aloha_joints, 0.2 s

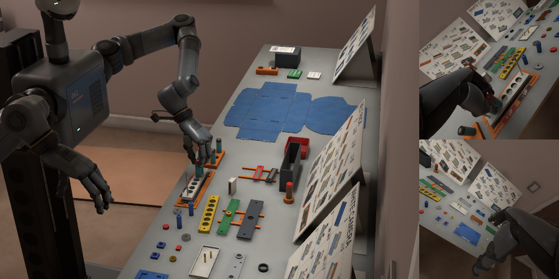R joints -21 66 58 131 84 -96 16, 381 -472 1110, 0 0 -100, 100 0 0, 96, tips 17 -13 122, 29 106 123, 6 107 125, -18 107 121. L joints 86 70 -86 127 -124 56 -108, 462 50 919, 3 -5 -100, -95 31 -4, 9, tips 17 -34 123, 25 -62 125, 6 -57 124, -14 -43 56. Torso joints 613. Base. Camera 983 -1344 1789, -29 83 -47, 95 31 -3
[1.504, 1.215, -1.497, 2.209, -2.164, 0.972, -1.878, 0.09, 0.017, -0.034, 0.123, 0.025, -0.062, 0.125, 0.006, -0.057, 0.124, -0.014, -0.043, 0.056, -0.369, 1.147, 1.013, 2.288, 1.460, -1.673, 0.281, 1.00, 0.017, -0.013, 0.122, 0.029, 0.106, 0.123, 0.006, 0.107, 0.125, -0.018, 0.107, 0.121, 0.613, 0.000, 0.000, 0.000]

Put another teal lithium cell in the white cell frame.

[1.505, 1.211, -1.508, 2.208, -2.175, 0.968, -1.869, 0.00, 0.019, -0.047, 0.119, 0.024, -0.053, 0.122, 0.006, -0.052, 0.122, -0.014, -0.043, 0.056, -0.369, 1.148, 1.014, 2.288, 1.461, -1.674, 0.282, 1.00, 0.017, -0.013, 0.122, 0.029, 0.106, 0.124, 0.006, 0.107, 0.125, -0.018, 0.107, 0.121, 0.613, 0.000, 0.000, 0.000]
